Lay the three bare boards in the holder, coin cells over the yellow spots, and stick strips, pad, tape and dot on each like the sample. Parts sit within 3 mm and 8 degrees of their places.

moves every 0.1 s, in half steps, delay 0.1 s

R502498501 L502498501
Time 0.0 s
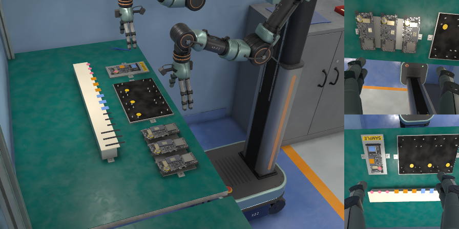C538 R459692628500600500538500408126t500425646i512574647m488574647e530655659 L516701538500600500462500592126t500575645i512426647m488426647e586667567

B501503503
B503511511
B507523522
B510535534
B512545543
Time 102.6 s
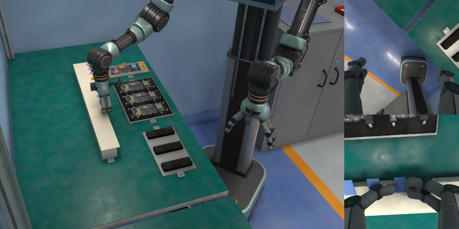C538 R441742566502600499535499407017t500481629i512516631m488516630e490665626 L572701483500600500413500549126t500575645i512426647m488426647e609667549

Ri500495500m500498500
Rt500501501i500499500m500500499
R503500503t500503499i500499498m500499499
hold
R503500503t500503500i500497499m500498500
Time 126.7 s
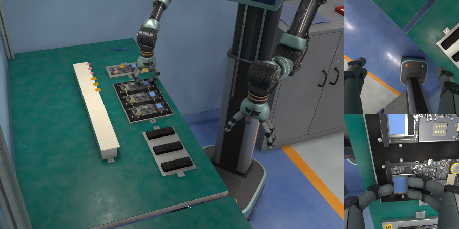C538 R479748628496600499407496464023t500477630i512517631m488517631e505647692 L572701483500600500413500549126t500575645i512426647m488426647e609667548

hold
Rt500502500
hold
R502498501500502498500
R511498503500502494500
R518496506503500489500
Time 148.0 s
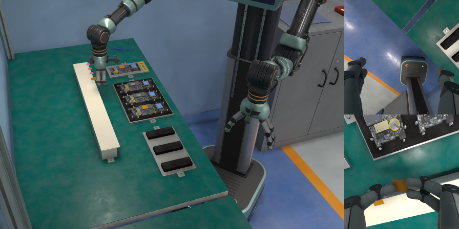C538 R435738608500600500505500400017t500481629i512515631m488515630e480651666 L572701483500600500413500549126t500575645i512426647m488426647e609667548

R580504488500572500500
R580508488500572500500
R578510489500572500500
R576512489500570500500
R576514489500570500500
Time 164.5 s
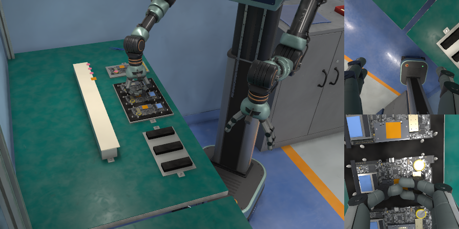C538 R472748602506598483405500468000t500493629i512504630m488504630e502659677 L572701483500600500413500549126t500575645i512426647m488426647e609667548

hold
R502494501t500498500i500502500m500502500
R502492501504498501500t500494500i500508500m500508500
R504494501514498505500t500491501i500511500m500511500
R506498499520496507500t500494500i500508500m500508500
R506500499523496509500t500492500i500510500m500509500
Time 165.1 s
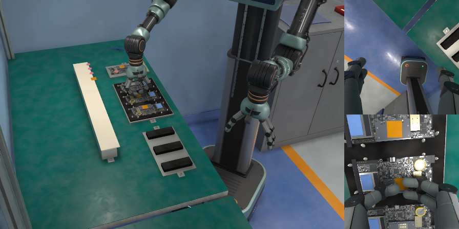C538 R472748602504599489406500467008t500487629i512511630m488511630e503660675 L572701483500600500413500549126t500575645i512426647m488426647e609667548

R506500499520496507500t500495500i500506500
R504500499t500493500i500507500m500507500
hold
hold
hold
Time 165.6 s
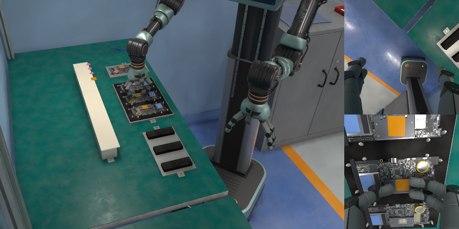C538 R473748602500600500406500465025t500478629i512520630m488520630e508665669 L572701483500600500413500549126t500575645i512426647m488426647e609667548

hold
hold
R502500501
hold
hold
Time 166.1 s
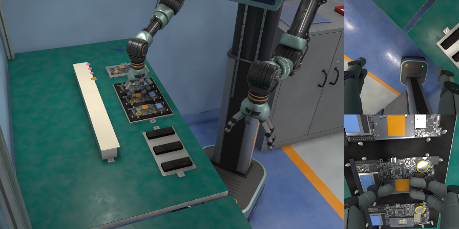C538 R473748602500600500406500465026t500478629i512521630m488521630e508665669 L572701483500600500413500549126t500575645i512426647m488426647e609667548

hold
R500498500500500502500
R502502500
R502504500
R502506501
hold
R502504501
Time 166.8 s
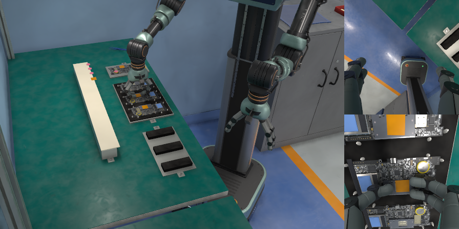C538 R473749602500600500406500465026t500478629i512521630m488521630e508665669 L572701483500600500413500549126t500575645i512426647m488426647e609667548

R502502501t500500501i500500501m500500501
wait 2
R503500503t500500501i500501501
R505500505
R505502505
R506502507
R506500507m500501501
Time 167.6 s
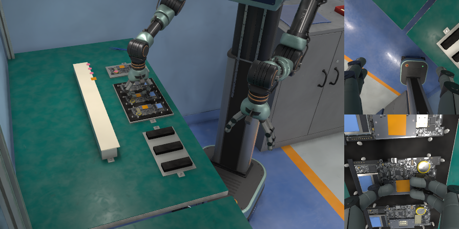C538 R473749602500600500406500465026t500478629i512521631m488521631e509665669 L572701483500600500413500549126t500575645i512426647m488426647e609667548

R504500507
R504502507
R504502507
hold
hold
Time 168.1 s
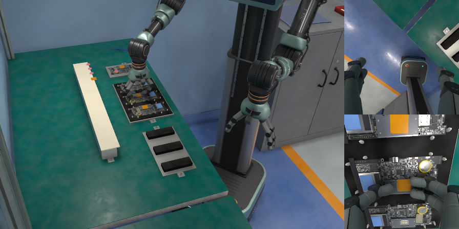C538 R474749603499600500407499464027t500478630i512522631m488522631e509665670 L572701483500600500413500549126t500575645i512426647m488426647e609667548

Ri500499500m500499500
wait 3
R504502509
hold
R506502509t500499500
R506502507i500499500
hold
R505502505
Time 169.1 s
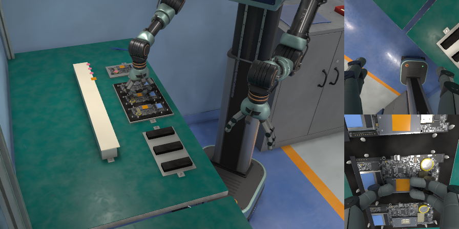C538 R474749604499600500407499465026t500478629i512521631m488521631e509665671 L572701483500600500413500549126t500575645i512426647m488426647e609667548

Rt500499501
hold
hold
hold
R503502503
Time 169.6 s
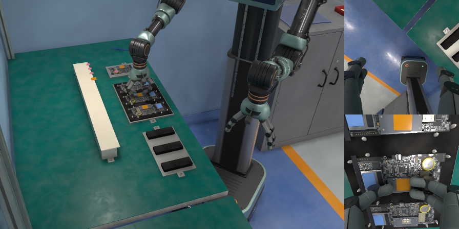C538 R475749604500600500407500465026t500478629i512520630m488521630e509664671 L572701483500600500413500549126t500575645i512426647m488426647e609667548

Ri500501500
hold
Ri500501501
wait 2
R501500504500500498500
hold
R499500502
R498500500i500501500
hold
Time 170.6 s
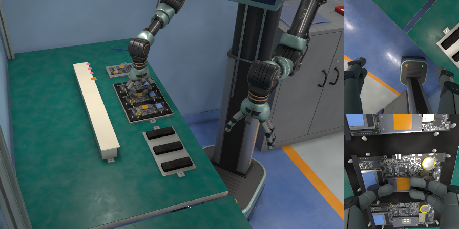C538 R474749604501600500407500465026t500477630i512521631m488521631e509664671 L572701483500600500413500549126t500575645i512426647m488426647e609667548

R499500502
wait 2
Rt500501500i500499500
hold
Rm500501500
R500500500
R500500498
R499500496500500502500i500501500
R500500494i500501500
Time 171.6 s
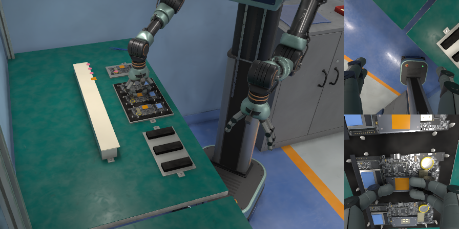C538 R474749604500600500407500465026t500478630i512520631m488521630e508664671 L572701483500600500413500549126t500575645i512426647m488426647e609667548

R500500492
R499500494
R499500496
R498500499
R498498499
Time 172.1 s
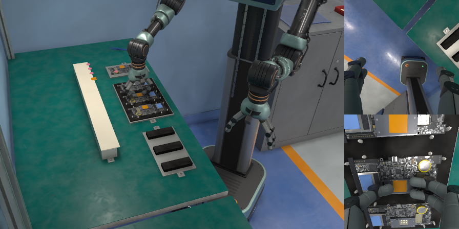C538 R473749603500600500407500465026t500478629i512521630m488521630e509665669 L572701483500600500413500549126t500575645i512426647m488426647e609667548

hold
R498500500
R498500500
hold
hold
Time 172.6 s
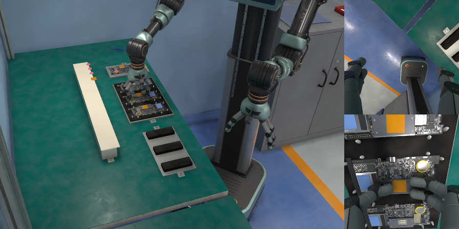C538 R473749602500600500406500465026t500478630i512521630m488521630e508665669 L572701483500600500413500549126t500575645i512426647m488426647e609667548

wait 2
R500498502
R502498501t500499500
R505498503
R507498504
R507496502
R504494501
R502492501t500501500
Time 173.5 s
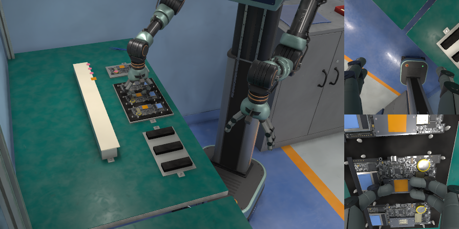C538 R473749603500600500407500464027t500477629i512521630m488521630e508665670 L572701483500600500413500549126t500575645i512426647m488426647e609667548

R500492502
R500494502
hold
hold
hold
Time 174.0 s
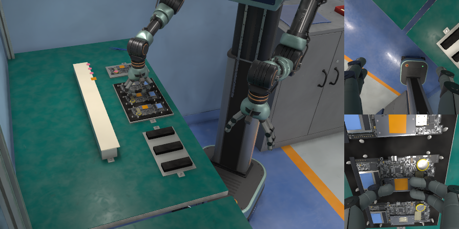C538 R473748603500600500406500465026t500478629i512521630m488521630e508664670 L572701483500600500413500549126t500575645i512426647m488426647e609667548

R493498498498500507500
R484498496495500512500
R482498494494500516500
R482498494496498516500
R488500495496500509500
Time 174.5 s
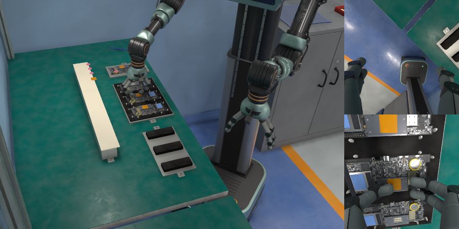C538 R470748602492600497407491465026t500478629i512521630m488521630e508664671 L572701483500600500413500549126t500575645i512426647m488426647e609667548

R493502498
R498506499
R500506500
hold
Rt500499501
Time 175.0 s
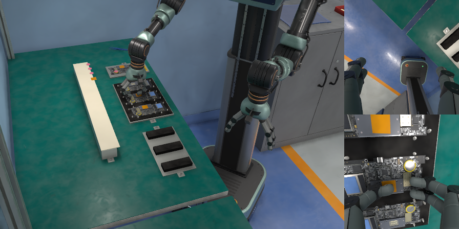C538 R468749601489599496407488465025t500479629i512521630m488521630e509665670 L572701483500600500413500549126t500575645i512426647m488426647e609667548

hold
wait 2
R495488505500490502500t500498502
R484476510502478500500
R462468520504458499500t500499501
R441468527503440497500
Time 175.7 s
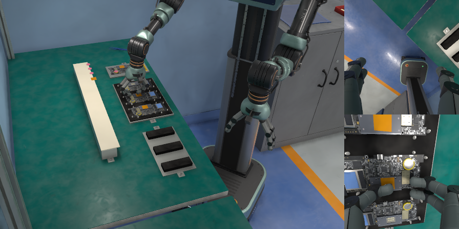C538 R467747602489599496410489458027t500477630i512521630m488521630e507663672 L572701483500600500413500549126t500575645i512426647m488426647e609667548

R430472532505432497500t500501499
R424476534505430497500
R426478533506430499500
R426478533504430499500
R430482532505432497500
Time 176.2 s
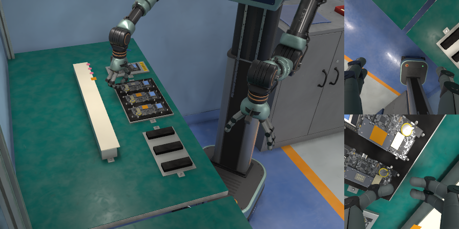C538 R449740609495600496448493415026t500478630i512521630m488521630e487651676 L572701483500600500413500549126t500575645i512426647m488426647e609667548

R428484533505430497500
R428490533505430497500
R426494533504430499500
R432500532504434499500
R445506526504442499500
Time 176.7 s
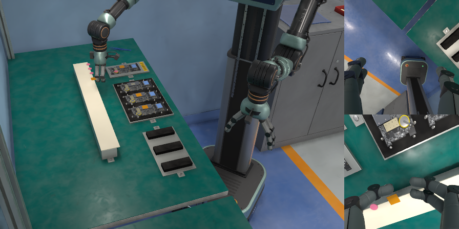C538 R429737617500600498506498400026t500478629i512521630m488521630e477644673 L572701483500600500413500549126t500575645i512426647m488426647e609667548

R465512517504462499500
R484516508502480501500
R497510503
hold
hold
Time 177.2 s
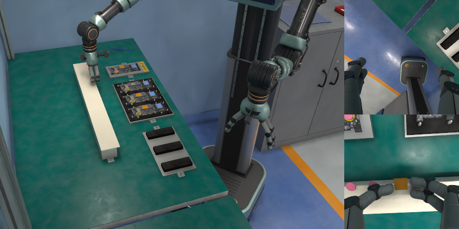C538 R420741621501600500535500407026t500478629i512521630m488521630e475647667 L572701483500600500413500549126t500575645i512426647m488426647e610667548

hold
hold
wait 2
R504496501
hold
hold
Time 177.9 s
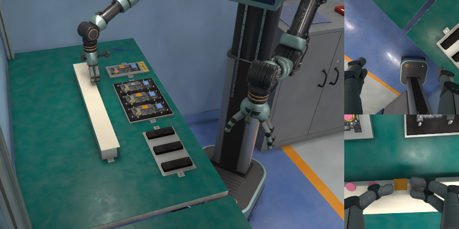C538 R420741621500600500535500406026t500478629i512521630m488521630e475647667 L572701483500600500413500549126t500575645i512426647m488426647e610667548

hold
R502500501
R502504501
R502506500
R502504500500502500500
hold
R502500501
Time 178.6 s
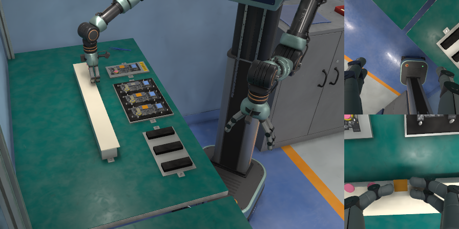C538 R420742621500600500535500406026t500478629i512521630m488521630e476648666 L572701483500600500413500549126t500575645i512426647m488426647e609667548

Rt500504500i500495500m500496500
hold
R502498501
Rt500498500i500495500m500496500
Ri500495500m500496500
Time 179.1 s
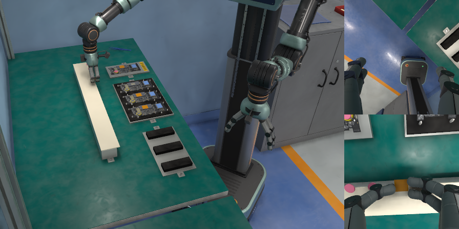C538 R420742621500600500535500406019t500481629i512517630m488517630e476648666 L572701483500600500413500549126t500575645i512426647m488426647e609667548

Ri500501500m500496501
Ri500502500m500496501
Rm500496501
Rm500498500
Rt500503500i500498500m500500499
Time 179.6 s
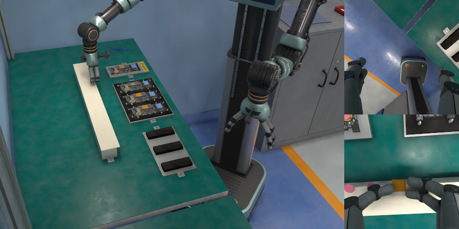C538 R420741621500600500535500406020t500478629i512517631m488513631e476648666 L572701483500600500413500549126t500575645i512426647m488426647e609667548

hold
R502500501
Rm500499500
hold
hold
R515486500500512500500
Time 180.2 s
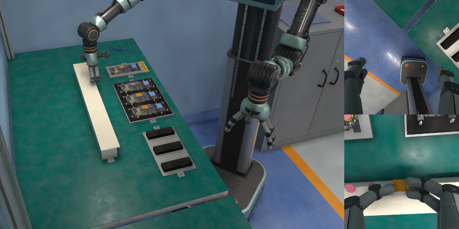C538 R420741621500600501535500406018t500479629i512515631m488514631e476648666 L572701483500600500413500549126t500575645i512426647m488426647e609667548

R530476503500528500500
R551476506500550500500
R572486507500568500500
R582494506500576500500
R582502506500576500500
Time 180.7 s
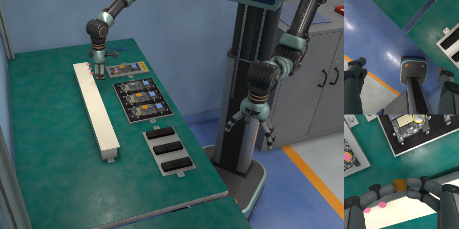C538 R432738622500600501496501400018t500480630i512515631m488515631e476642675 L572701483500600500413500549126t500575645i512426647m488426647e609667548

R582508506498578500500
R582512506498580500500
R580514507500578498500
R578516507500576498500
R576520508500578500500
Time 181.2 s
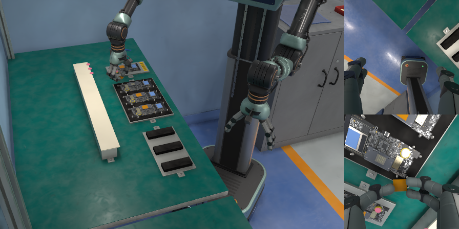C538 R452741624501600500434500425018t500480630i512515631m488515631e482640683 L572701483500600500413500549126t500575645i512426647m488426647e609667548

R567524506500570500500
R549524504500552500500
R528522503500528500500
R511514501500512500500
hold
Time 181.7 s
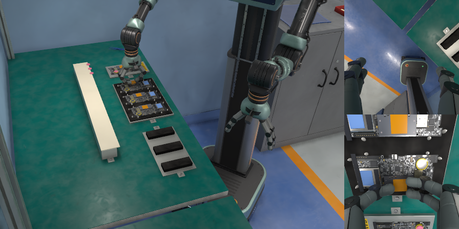C538 R464747625500600500408500462018t500480630i512515631m488515631e493646686 L572701483500600500413500549126t500575645i512426647m488426647e609667548

hold
R502498501
hold
R502502501
R502506501
R502506501
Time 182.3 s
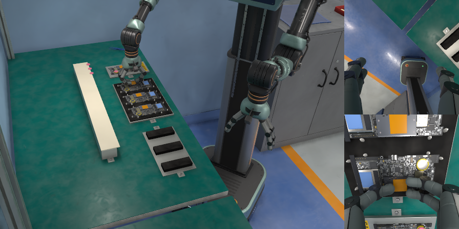C538 R464748625500600500407500462018t500480630i512515631m488515631e494647686 L572701483500600500413500549126t500575645i512426647m488426647e609667548

R502502501
R502500501500500502500t500501500m500499500
Rt500499500i500501500m500501500
Rt500498500i500502500m500502500
hold
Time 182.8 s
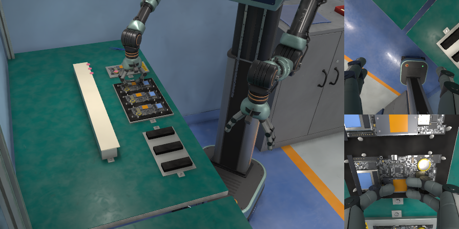C538 R464749625500600500407500463018t500480630i512515631m488515631e495648686 L572701483500600500413500549126t500575645i512426647m488426647e609667548

hold
Rt500497500i500503500m500503500
Rt500496500i500504500m500504500
R504498501
Rt500497501m500503501
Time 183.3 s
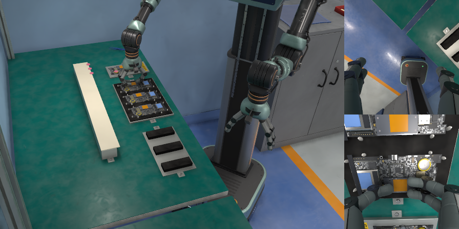C538 R464749625500600500407500463024t500477629i512518630m488517630e495648686 L572701483500600500413500549126t500575645i512426647m488426647e609667548

R502496501t500499501m500501501
R502492501i500499500
R502492501t500502500i500501500m500501500
Rt500504499
R502496501i500501500
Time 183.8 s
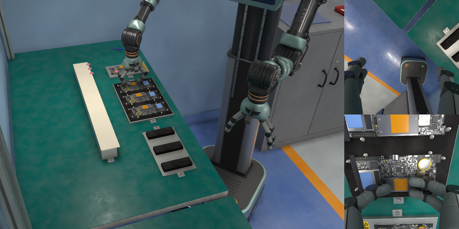C538 R465748625500600500407500463028t500475630i512520631m488520631e494647686 L572701483500600500413500549126t500575645i512426647m488426647e609667548

hold
hold
R493498498498500507500t500501500
R486496493495500512500
R483496492494500516500
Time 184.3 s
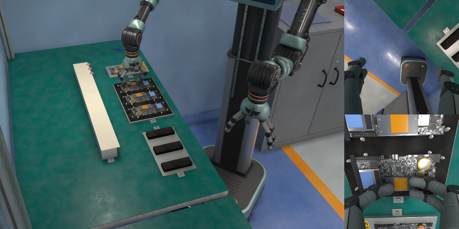C538 R464748625498600500407498463025t500478629i512520631m488520631e494647686 L572701483500600500413500549126t500575645i512426647m488426647e609667548

R486498493494500516500
R490500494
R495502497
R498504499
R500506500
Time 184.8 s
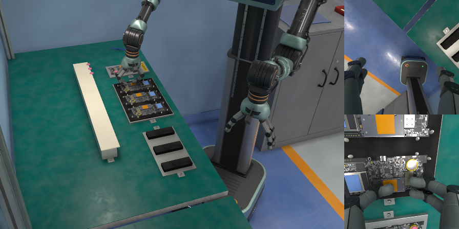C538 R460748623489599496408488463025t500479629i512520631m488520631e495647687 L572701483500600500413500549126t500575645i512426647m488426647e609667548

hold
hold
Rt500499502
hold
hold
R493488504500494500500t500499501i500499500m500498499
